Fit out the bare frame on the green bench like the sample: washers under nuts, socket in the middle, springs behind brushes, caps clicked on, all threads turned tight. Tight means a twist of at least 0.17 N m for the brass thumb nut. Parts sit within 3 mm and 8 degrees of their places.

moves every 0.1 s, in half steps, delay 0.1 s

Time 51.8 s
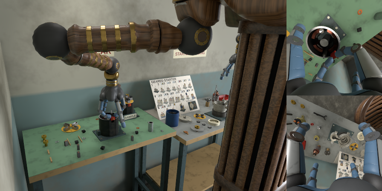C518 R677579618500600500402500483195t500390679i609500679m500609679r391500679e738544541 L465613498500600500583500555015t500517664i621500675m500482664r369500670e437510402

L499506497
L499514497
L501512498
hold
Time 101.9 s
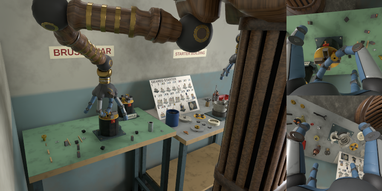C518 R677579618500600500402500483195t500390679i609500679m500609679r391500679e737546541 L456610497500600500464500407018t500519662i616500677m501481662r377500675e436488408

L501500498500594500500
L499500497500594500500
L499498497500594500500m500509494e501486513
L499498497500594500500
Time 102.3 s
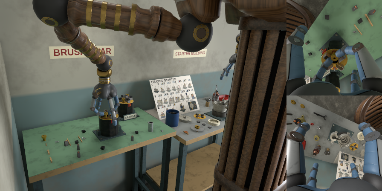C518 R677579618500600500402500483195t500390679i609500679m500609679r391500679e737546541 L456610497500600500412500453018t500519662i616500677m501481662r377500675e437485410

L499500497500594500500e501486513
L499500497500594500500
L499498497500594500500e501486513
L498498499500594500500
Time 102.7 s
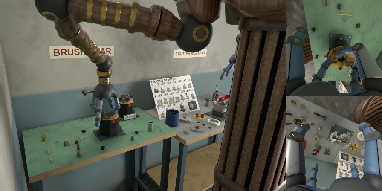C518 R677579618500600500402500483195t500390679i609500679m500609679r391500679e737546541 L455610497500600500403500523018t500519662i616500677m501481662r377500675e437482412

L500500500500592500500e500490514
L498500499500592500500
L498498499500594500500e501490513
L498498499500594500500
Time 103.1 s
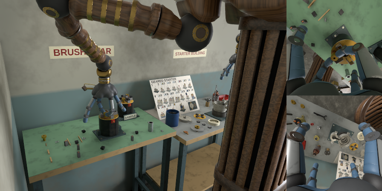C518 R677579618500600500402500483195t500390679i609500679m500609679r391500679e737546541 L455610497500600500441500581018t500519662i616500677m501481663r377500675e437479414

L500500500500594500500e501492513
L500500500501588498500
L500498500501554498500
L498498499500518500500
